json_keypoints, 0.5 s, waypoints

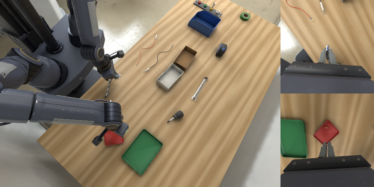R 480 -228 62, 0 -7 -100, -100 6 -1, 4. L 344 8 66, 24 19 -95, 64 -76 1, 9. Camera 593 -285 772, -12 35 -93, 89 45 5
{"right": {"points": [479.4, -219.8, 181.7, 491.8, -228.6, 62.1, 468.1, -227.1, 61.9]}, "left": {"points": [315.4, -15.1, 179.8, 353.1, -3.0, 65.6, 334.7, 18.9, 65.5]}}

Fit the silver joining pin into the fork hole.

{"right": {"points": [470.8, -191.8, 210.3, 491.9, -175.5, 92.9, 473.6, -183.3, 90.3]}, "left": {"points": [327.2, 23.5, 214.1, 378.1, 18.6, 105.1, 375.8, 38.5, 104.9]}}
